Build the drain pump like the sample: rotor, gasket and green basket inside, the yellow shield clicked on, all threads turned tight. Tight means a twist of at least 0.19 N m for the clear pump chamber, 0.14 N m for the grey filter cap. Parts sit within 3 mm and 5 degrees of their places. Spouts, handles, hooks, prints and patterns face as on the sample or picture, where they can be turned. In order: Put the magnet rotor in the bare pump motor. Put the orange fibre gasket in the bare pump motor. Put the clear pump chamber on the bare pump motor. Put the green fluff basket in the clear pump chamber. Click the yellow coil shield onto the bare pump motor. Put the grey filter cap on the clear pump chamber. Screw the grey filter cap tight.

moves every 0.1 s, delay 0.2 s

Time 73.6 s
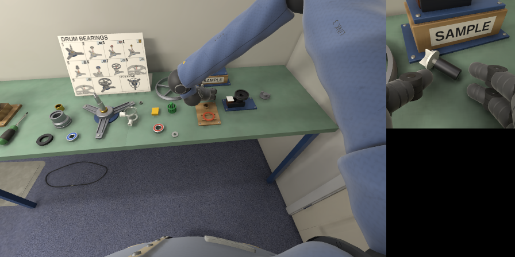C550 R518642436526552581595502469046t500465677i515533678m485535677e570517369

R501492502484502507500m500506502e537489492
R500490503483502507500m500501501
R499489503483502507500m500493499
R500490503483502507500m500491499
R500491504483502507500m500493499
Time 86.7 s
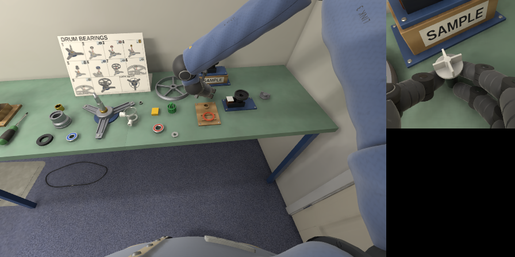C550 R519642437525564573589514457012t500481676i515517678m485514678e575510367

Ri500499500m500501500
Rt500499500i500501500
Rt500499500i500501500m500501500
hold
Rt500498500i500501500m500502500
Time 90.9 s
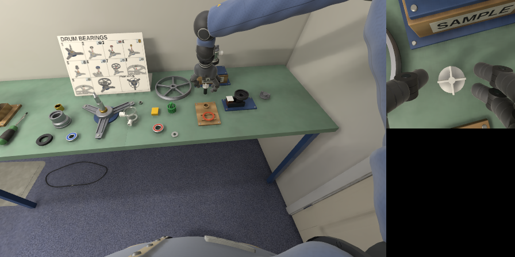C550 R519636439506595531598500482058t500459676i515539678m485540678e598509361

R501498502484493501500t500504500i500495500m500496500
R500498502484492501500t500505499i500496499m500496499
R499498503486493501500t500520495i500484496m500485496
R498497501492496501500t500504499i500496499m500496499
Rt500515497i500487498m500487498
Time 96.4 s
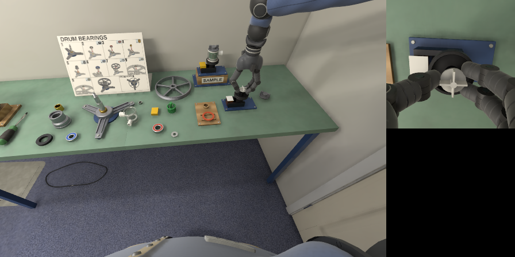C550 R563625416500600500600500509024t500477676i515523678m485524678e633500341

hold
hold
hold
R499499500t500504499i500496499m500496499
Rt500501500i500499500m500499500
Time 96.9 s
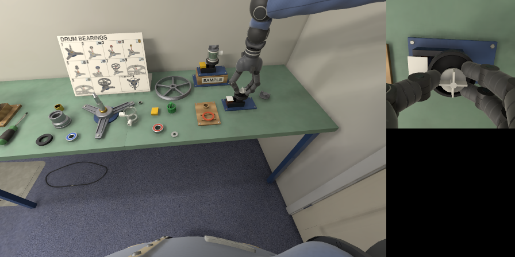C550 R563626416500600500600500509024t500477676i515523678m485524678e633501341

Rt500499500i500501500m500501500
Rt500498500i500503500m500502500
Rt500497500i500504500m500503500
Rt500495500i500505500m500504500
Rm500504500
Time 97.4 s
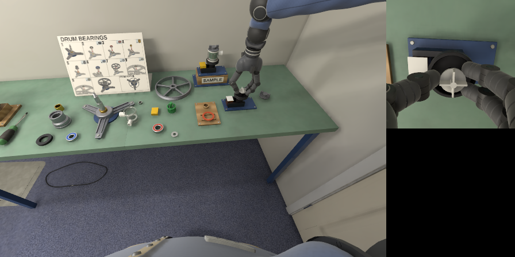C550 R563626416500600500600500509027t500475676i515524677m485526678e633501341

Rt500495501i500505501m500504500
Rt500495501i500505501
Ri500505501m500503500
R499499498
R499494498t500500499
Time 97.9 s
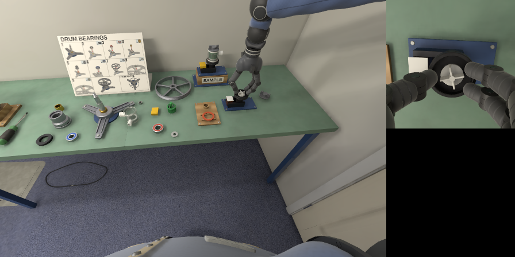C550 R563626416500600500600500509036t500470676i515528677m485529677e633501341

R498489498500501500500t500496500i500509501m500506501
R490486493500508500500t500487500i500514500m500513500
R480486487500516500500t500487501i500511500
R468491481500519500500e491499506
R461498476499519500500t500496500m500503500e487502510
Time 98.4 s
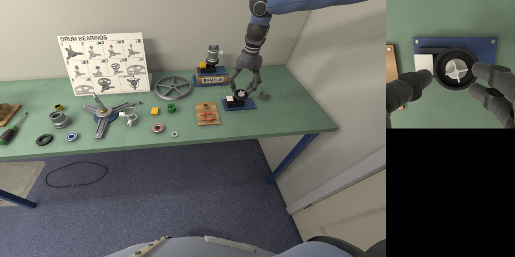C550 R559621413500600501600500496060t500459676i515541678m485541678e633500341

R458503474499519500500e485505512
R458506474500519500500
R459508474500519500500
R459510474500518501500
R460514475499519501500
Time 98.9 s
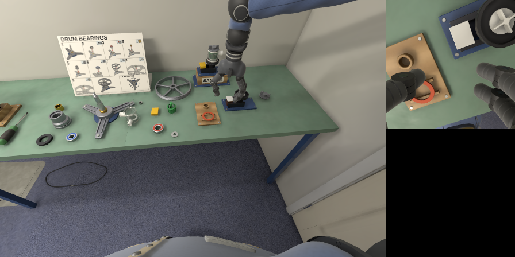C550 R537623400501600501592500461066t500455676i515543678m485543678e624501347

R464517478499519500500e480514516
R474517483500519500500e485514513
R485514490500520500500e493515509
R493508495500524501500e500514505
R498502498500529501500e503511502
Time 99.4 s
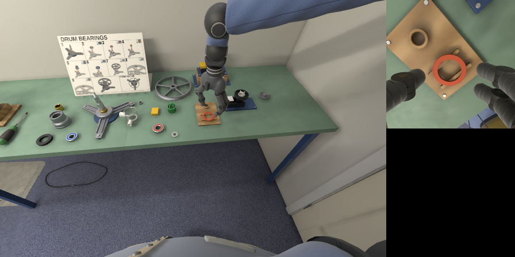C550 R522633391501600500572500431066t500455676i515543678m485543678e616508354

R499498499500531500500
R499499499500529500500
R499499499500518500500
R499499499500506500500
R499498499
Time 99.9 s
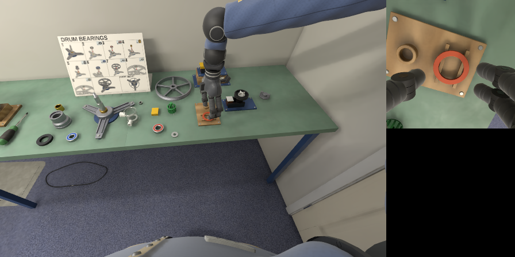C550 R521634390500600500531500405066t500455676i515543678m485543678e617513355

hold
hold
hold
R500506499
R500513499
R499516499
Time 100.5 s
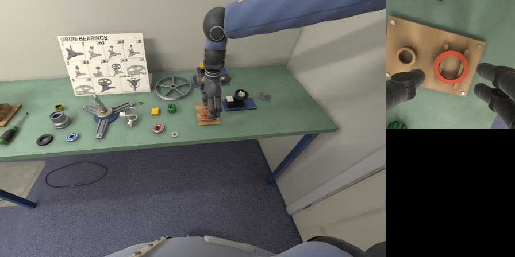C550 R521634390500600500530500405066t500455676i515543678m485543678e617513355

R499515499
R499511499
R499507499
R499504499
R499502499
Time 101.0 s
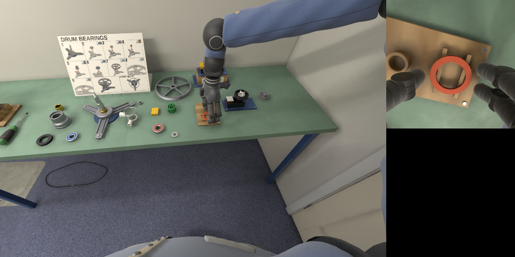C550 R521642390500600500530500405066t500455676i515543678m485543678e616518357

hold
hold
R499499499t500504500i500496500m500496500
Rt500505500i500495500m500495500
Rt500505500i500495500
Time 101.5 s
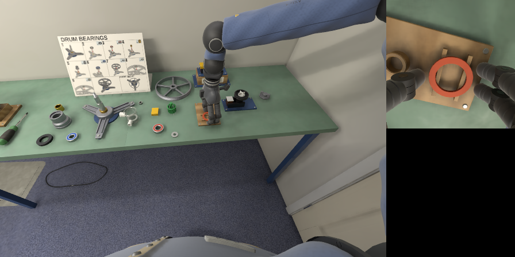C550 R521643390500600500530500405064t500456676i515543678m485543678e616519357

Rt500505500i500495500m500495500
Rt500505500i500495500m500495500
Rt500505500i500495500m500495500
Rt500501500i500499500m500500501
Rt500502500i500498500m500499500
Rt500502499
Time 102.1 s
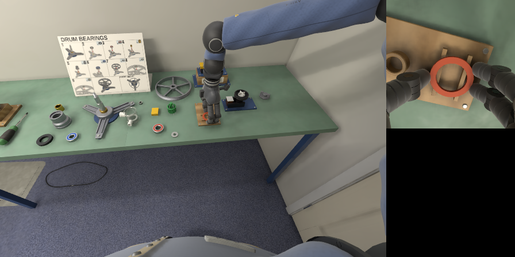C550 R521643390500600500530500405053t500462677i515537679m485537678e616519357

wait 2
R499495499e500496499
R501489500
R508481505500499500500
R517475510500498500500
R527474516500496500500
R534476521500495500500
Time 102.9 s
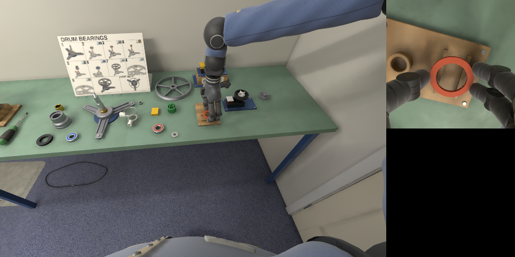C550 R523639391500600500531500405053t500462676i515537679m485537678e618515356

R538478523500494500500e520488484
R538480523500494499500
R537481524500494499500
R539484524500494499500
R540488524501495500500
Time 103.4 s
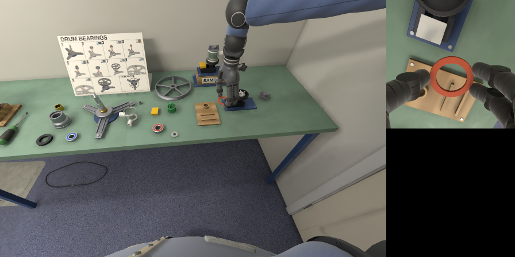C550 R541626403500600500540500408053t500462676i515537679m485537678e628508347

R538492523501495500500
R528500517500496499500e507501496
R517506510500497499500e501502500
R506504504501498499500
R501500500
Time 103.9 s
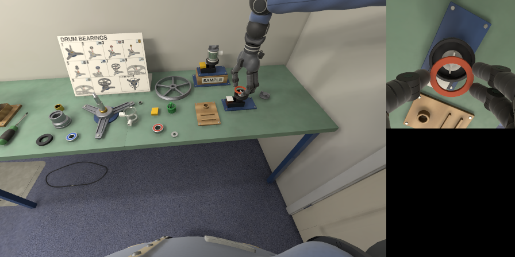C550 R561622415499600499548500412053t500462676i515537679m485537678e636507342

R499498499
hold
hold
R499501499
R499503498
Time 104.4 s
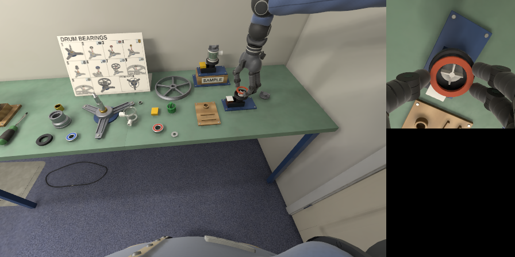C550 R563623416500600500550500413053t500462676i515537679m485537678e636507341

R499505498
R499505498
R499504499
R499502499
hold
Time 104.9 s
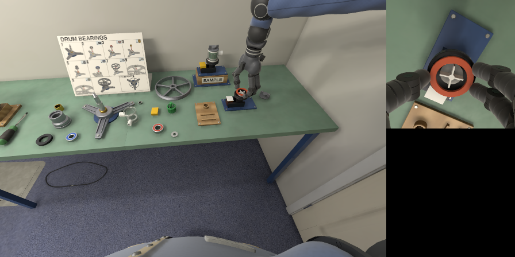C550 R563626416500600500550500413053t500462676i515537679m485537678e637508342

hold
Rt500501500i500499500m500499500
Rt500501500i500500501m500500501
Rt500498500i500502500m500502500
Rt500497500i500503500m500503500
Rt500496500i500504500m500504500
hold
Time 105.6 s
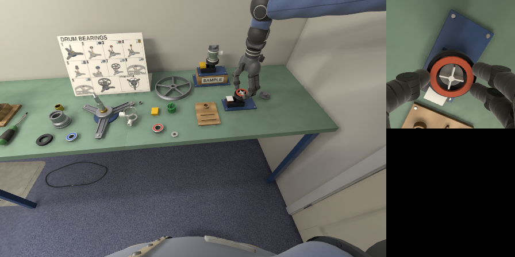C550 R563626416500600500550500413055t500461676i515538679m485538678e636509342

Ri500503500
Ri500501500
R499495499
R499489499i500500499
R492485497t500497500i500503499m500503499
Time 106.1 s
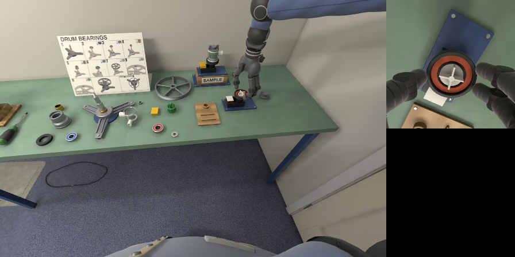C550 R563626416500600500550500413062t500457676i515542679m485541679e637508342

R479485495500499500500
R465487493500498500500t500497500i500502500m500503500
R454490490500497499500e474494515
R449493489500497499500e470495517
R447494489500497500500e465487515
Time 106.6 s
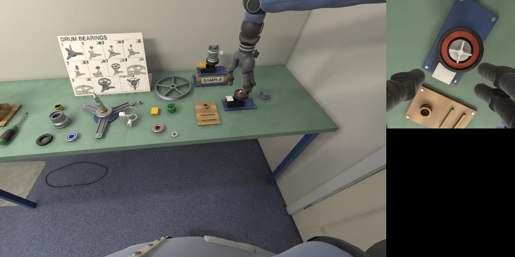C550 R550620413500600500552500415068t500454676i515544678m485545678e629505345

R448496488500496501500e463482512
R448495488500496501500e463488513
R447497488500497500500e463497515
R448497489500497500500e464500515
R448498489500497501500e464502514
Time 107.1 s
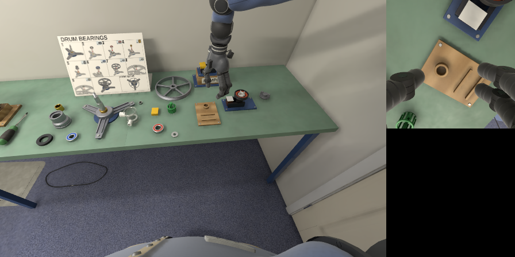C550 R525618408501600500557500418068t500454676i515545678m485545678e613498351

R447498489500497501500e462503514
R448499488500497500500e461503513
R447499488500496500500e460503512
R447499488500496501500e459504510
R448499489500497501500e459504509
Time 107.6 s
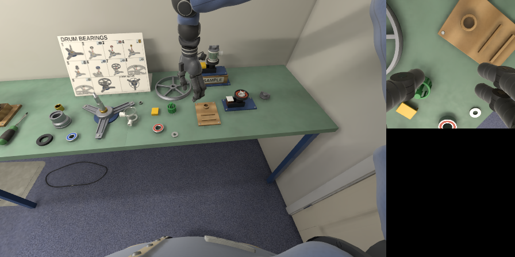C550 R494618402501600500562500422068t500454676i515545678m485545678e587498360

R449500489500497500500e458505508
R448500488500497500500e456506507
R448502488500497501500e456506505
R448502489500496501500
R448502488500496500500
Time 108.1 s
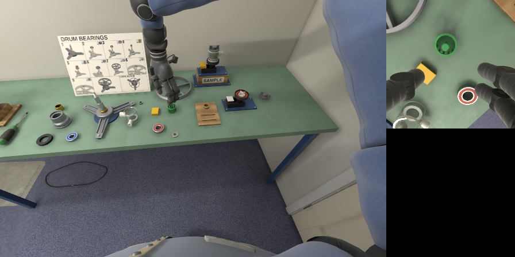C550 R466619397501600500567499426068t500454676i515545678m485545678e564499364

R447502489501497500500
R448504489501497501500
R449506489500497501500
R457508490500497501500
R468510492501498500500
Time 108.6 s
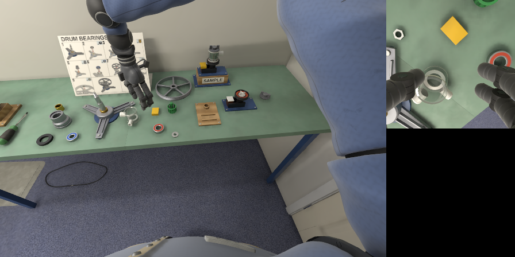C550 R438622391501600499572499430068t500454676i515545678m485545678e538503364

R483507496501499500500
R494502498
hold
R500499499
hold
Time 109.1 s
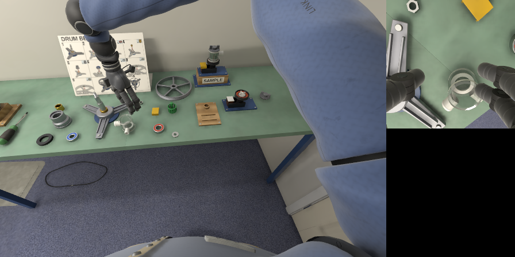C550 R429625390501600500573499432068t500454676i515545678m485545678e529506363

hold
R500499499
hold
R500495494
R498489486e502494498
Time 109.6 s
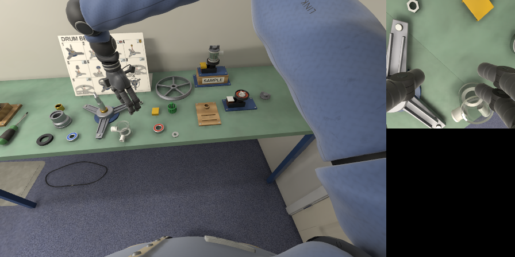C550 R429625390500600500573500432068t500454676i515545678m485545678e529506363

R496488473e502491497
R495493459e501494498
R495502457
R496510469
R497511482
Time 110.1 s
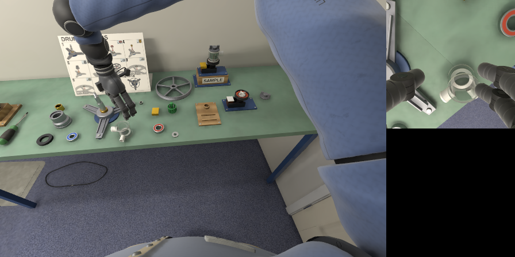C550 R427622374500600501573500432068t500454676i515545678m485545678e530502362

hold
hold
hold
hold
R500499499
hold
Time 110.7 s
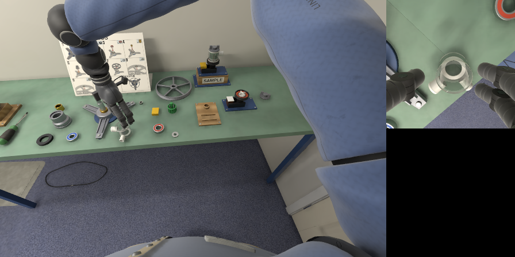C550 R426625370500600500573500432068t500454676i515545678m485545678e529504362

R501500499
hold
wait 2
R497505493
R495512487
R496516490
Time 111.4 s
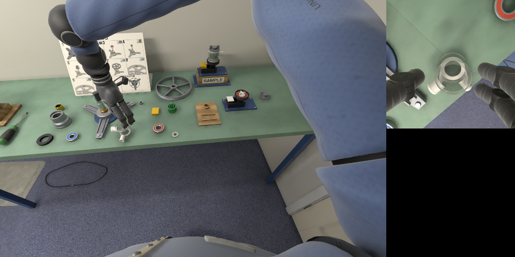C550 R426626369500600500573500432068t500454676i515545678m485545678e529505363

R499516496500499501500
R500513499
R500508500500500500500
R500504499t500506499i500495499m500495499
R500503499t500502500i500498500m500498500
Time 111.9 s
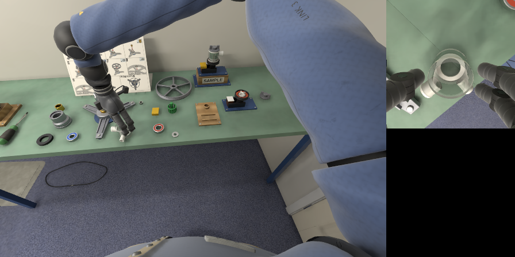C550 R425634367500600500574500432068t500454676i515545678m485545678e527510364

Rt500509499i500493499m500493499
Rt500499500i500501500m500501500
Rt500502500i500497500m500497500
Rt500504501i500496501m500496501
Rt500504501
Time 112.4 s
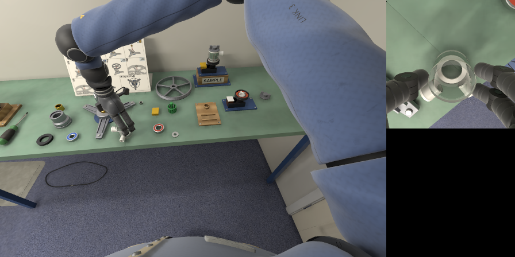C550 R425635367500600500573500432059t500459676i515540678m485541678e527511364

Rt500500501i500495500m500495500
Rt500504499i500497499m500496499
Rt500515496i500490497m500490497
Rt500524493i500484496m500484496
Rt500525493i500483496m500482496
Rt500525492i500481495m500481495
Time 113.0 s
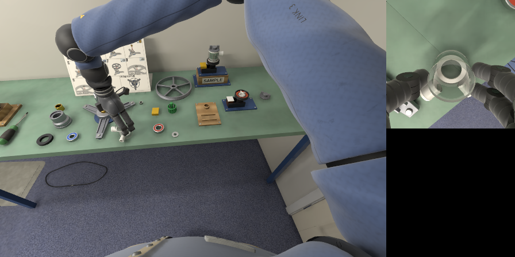C550 R425635367500600500573500432051t500462676i515536678m485537678e527511364

hold
Rm500480495
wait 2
R499494499
R501488499
R509479502
R520472507
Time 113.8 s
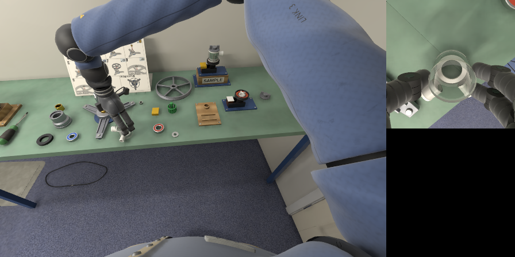C550 R425634367500600500573500432050t500464676i515536678m485537678e528510364

R532472511500499500500e535480500
R542476514e542481500
R547480517500499500500e546486501
R547484517500498500500e546489500
R548486517e545490499
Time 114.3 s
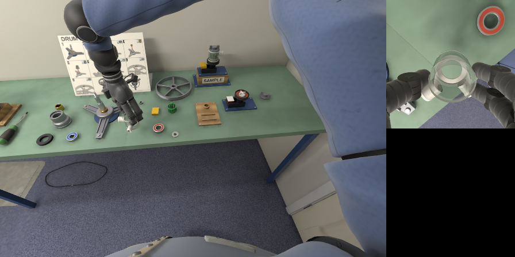C550 R441621372500600500574501433050t500464676i515536678m485537678e547499364

R548488516e544493498
R548489517499499499500e543493496
R547491517500498499500e542495495
R548490517e542494493
R549492517500499499500e542495492
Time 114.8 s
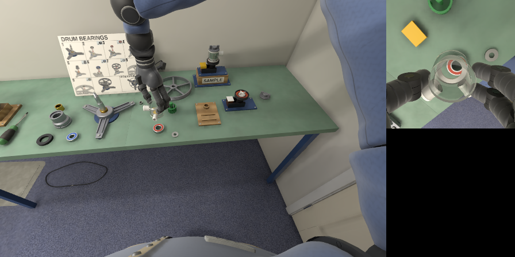C550 R465615381499600500576500435050t500464676i515536678m485537678e567495362

R548492517e539497492
R548493517500498499500e539497491
R549493518e539498489
R548494517500499500500e538499488
R548495517500499500500e536500488
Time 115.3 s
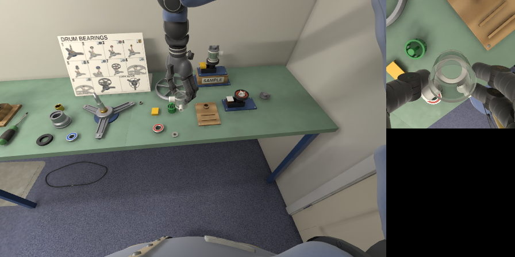C550 R495611391500600500578500437050t500464676i515536678m485537678e595492355

R549494517e534500488
R549495517500499499500e532501487
R549496518500498499500e531502487
R548497517e529503488
R548497518501499499500e528502487
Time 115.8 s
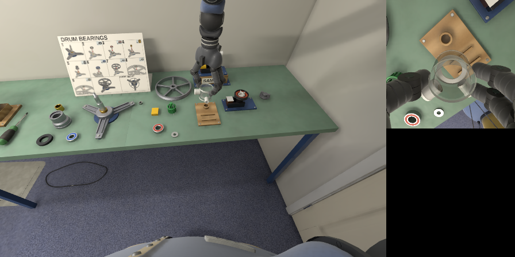C550 R522609401499600500579500439050t500464676i515536678m485537678e614491348

R548499517e527504487
R549499517501499499500e525505488
R548500517500498500500e523505489
R546503516e519506491
R535506513
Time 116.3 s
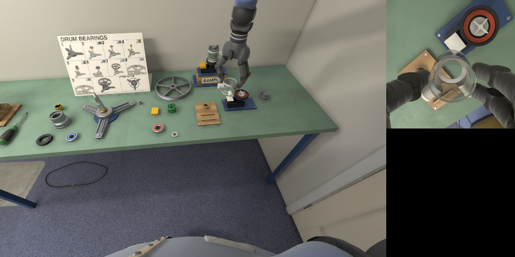C550 R549609411499600500581500441050t500464676i515536678m485537678e629493340

R523507508501499499500
R510504503
hold
hold
hold
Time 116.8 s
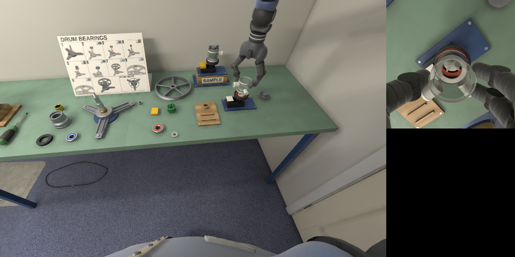C550 R563612416499600500582501443050t500464676i515536678m485537678e633495338

hold
R499498499
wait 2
R498502498
R498506498
R499508498
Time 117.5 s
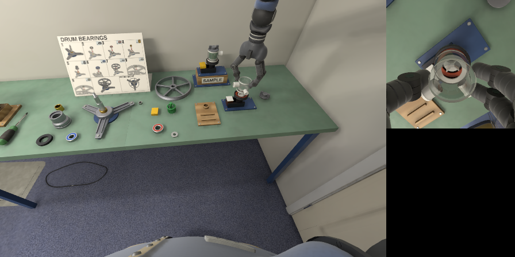C550 R563612416500600500582500443050t500464676i515536678m485537678e633495338

R499507498
R499505499
R499503499
hold
hold
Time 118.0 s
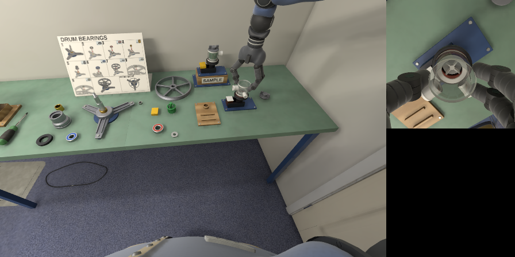C550 R563617416500600500582500442050t500464676i515536677m485536678e634497339

hold
R499499499500507500500
R499499500500516500500
R499499500500530500500
R499499500500542500500e505512502
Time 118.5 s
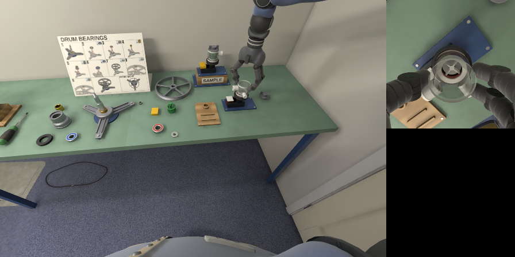C550 R563617416500600500575500433050t500464676i515536677m485537678e634498340

R500499500500548500500
R500499500500550500500
R500499499500550500500e505513502
R500499499500548499500
R500499499500547499500
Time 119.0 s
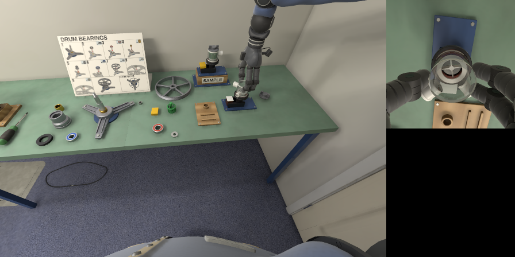C550 R563617416499600500497500400050t500464676i515536677m485537678e637504340

R500499499500547500500e504512502
R500499499500547500500
R500499498500547500500
R500499498500547500500e503511502
R499499498499548500500
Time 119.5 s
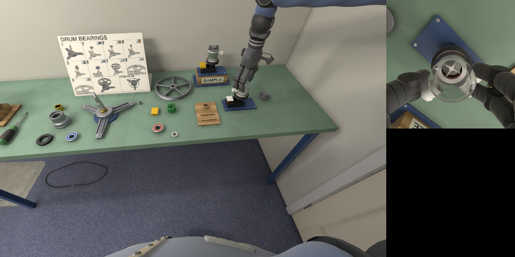C550 R564617416500600500420500439050t500464676i515536678m485537678e639510340

R499499498499547500500
R499499498500545500500e502509502
R499499498500544499500e498498501
R499499498499545500500e496492500
R498499498499546500500
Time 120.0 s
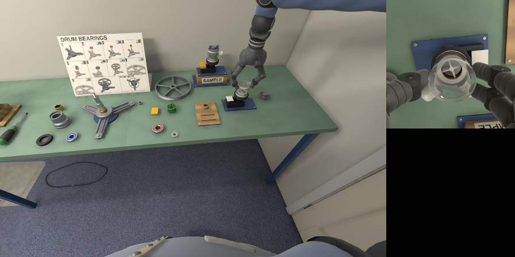C550 R564617415500600500402500522050t500464676i515536678m485537678e640513341

R499499498500538500500
R499499499500520500500
hold
hold
R500498500t500520495i500486497m500483496e498496500
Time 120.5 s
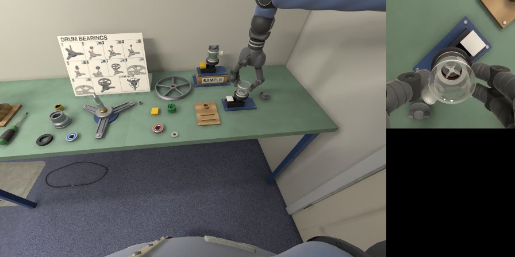C550 R564617415500600500425500567050t500464676i515535677m485537678e640513341

R500497500t500508498i500495499m500493499e497491499
Rt500499500i500501500m500501500e497491499
R500497500t500498500i500502500m500502500e497491499
R500496500t500497500i500503500m500503500e496490499
R499495499t500497500i500503500m500503500e496490499
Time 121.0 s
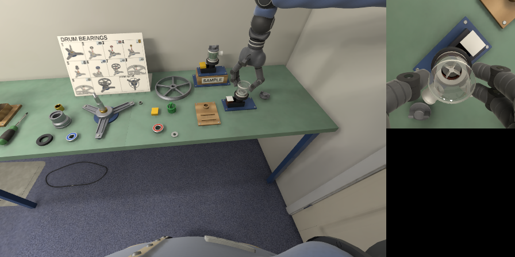C550 R564617415500600500426500567054t500462676i515538678m485539678e639508340

R499487498t500496500i500504500e494483497
R497478499t500504500i500501500m500496500e492475495
R486478497500498500500t500511500m500488500e487480500
R472484495500495500500t500511500i500500501m500488500e482489507
R458492495500491500500t500511500m500488500e476495513
